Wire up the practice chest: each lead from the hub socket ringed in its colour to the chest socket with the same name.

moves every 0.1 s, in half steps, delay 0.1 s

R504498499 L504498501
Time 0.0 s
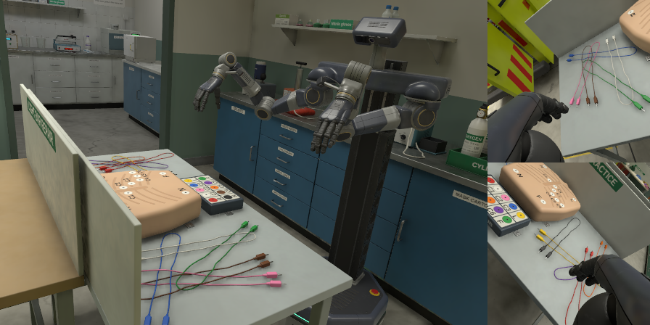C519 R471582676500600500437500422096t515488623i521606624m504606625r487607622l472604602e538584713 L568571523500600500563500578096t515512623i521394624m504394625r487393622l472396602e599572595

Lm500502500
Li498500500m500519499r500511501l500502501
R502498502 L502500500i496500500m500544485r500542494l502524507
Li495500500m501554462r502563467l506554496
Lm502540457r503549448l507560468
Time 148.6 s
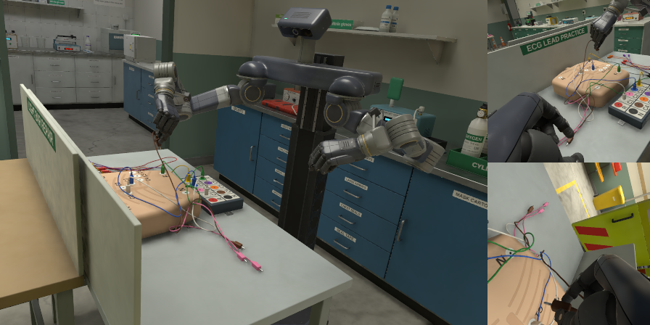C519 R437586545463585463570500429001t516536625i516559626m507545562r490543556l478542551e445584646 L559581496475585546597521515011t515472625i515435626m507457574r490459566l479461560e646572527

R446580537470466524500
R466590523483478515500
R480586512493490507500e532546516
R493570505e522530510
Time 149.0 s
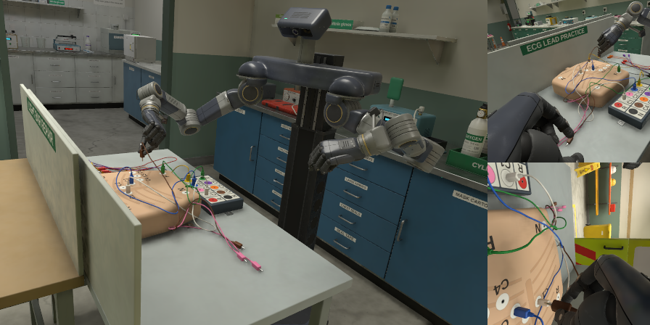C519 R426603551462571441583500445001t516536625i516559626m507545562r490543556l478542551e454599654 L559581496475585546597521515011t515472625i515435626m507457574r490459566l479461560e646572527

R497550505e517520505
R501526504t500514495
hold
R500500502
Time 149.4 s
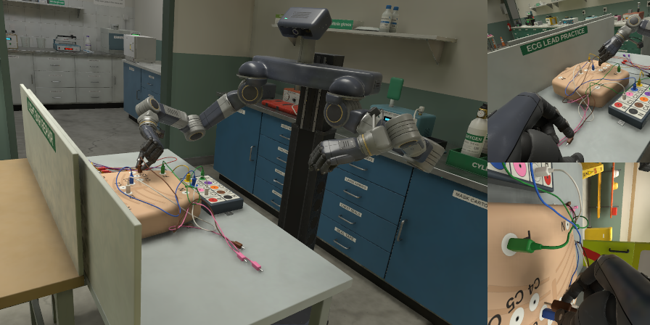C519 R425612551461571441584500445001t516536625i516559626m507545562r490543556l478542551e456602655 L559581496475585546597521515011t515472625i515435626m507457574r490459566l479461560e646572527

hold
hold
R501502504498500500500
R501508506
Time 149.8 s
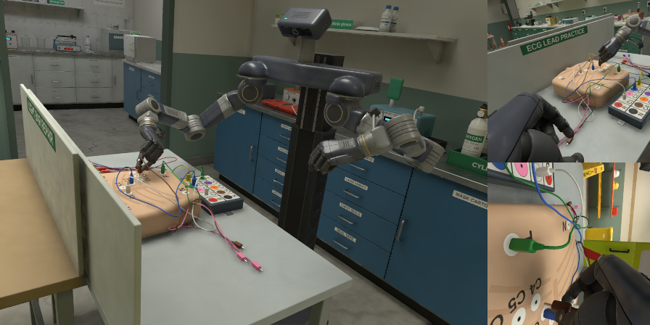C519 R425612551461571441584500445001t516536625i516559626m507545562r490543556l478542551e456602655 L559581496475585546597521515011t515472625i515435626m507457574r490459566l479461560e646572527

R499512506498500500500
R499512504
R500512502
R500512502
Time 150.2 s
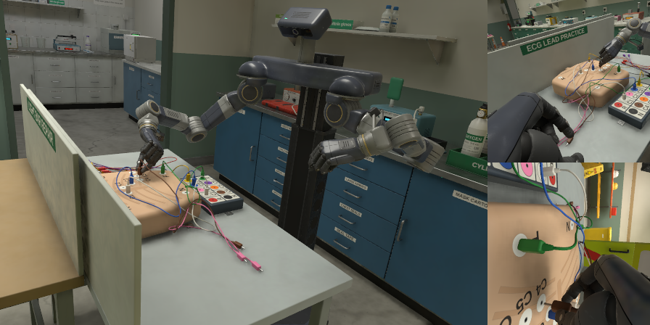C519 R425615552461570440584500445001t516536625i516559626m507545562r490543556l478542551e458604655 L559581496475585546597521515011t515472625i515435626m507457574r490459566l479461560e646572527

hold
hold
hold
R500506502497500496500t500515495i503485494
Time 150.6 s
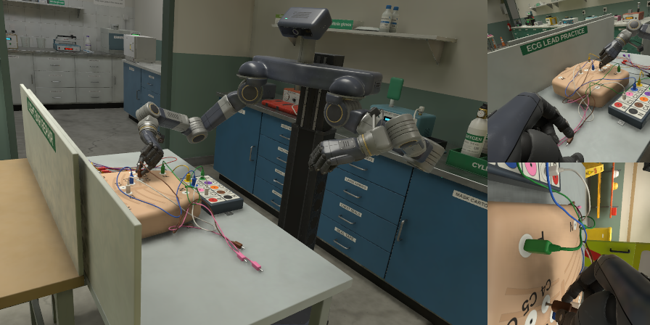C519 R425616552461570440584500445001t515536625i516559626m507545562r490543556l478542551e458605655 L559581496475585546597521515011t515472625i515435626m507457574r490459566l479461560e646572527

R498510502495500493500i503484494
R497512505495500493500t501517495i503483494
R497514505495500493500t503519493i503480492
R497516505494500491500t503522492i503477491
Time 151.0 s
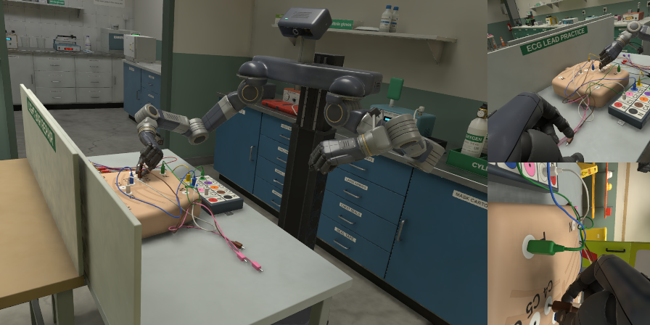C519 R425618552464570438584494446000t514537625i516559626m507545562r490543556l478542551e460607655 L560581496475585546597521515011t515472625i515435626m507457574r490459566l479461560e646572527

R496518503496500491500t504524490i505474489
R494518503497500493500t506526489i502472487
R494518503497500493500t511529487i498471485
R492516501497500493500t514529488i503471486
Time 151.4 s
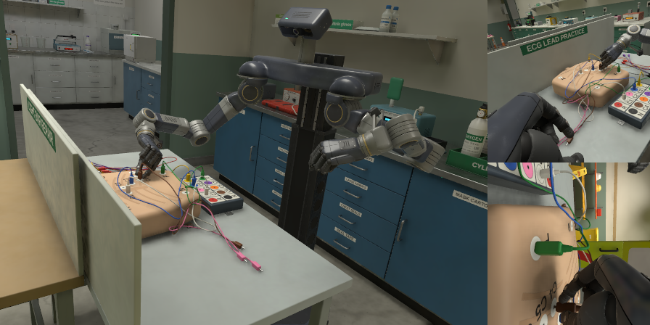C519 R425620553468569435583488446000t507538624i518557626m507545562r490543556l478542551e461608655 L560581496475585546597521515011t515472625i515435626m507457574r490459566l479461560e646572527

R492518501497500494500t516529487i504472486
Ri504472486
Rt517529487
hold
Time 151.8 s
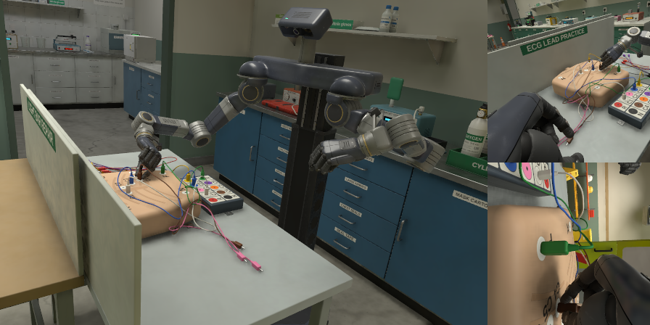C519 R425621553472569433583482447000t507538623i517558626m507545562r490543556l478542551e462609655 L560581496475585546597521515011t515472625i515435626m507457574r490459566l479461560e645572527

hold
R498506500t510515495i502485494
R500500500t500501500i501500500
R500500500t500499500i500501500
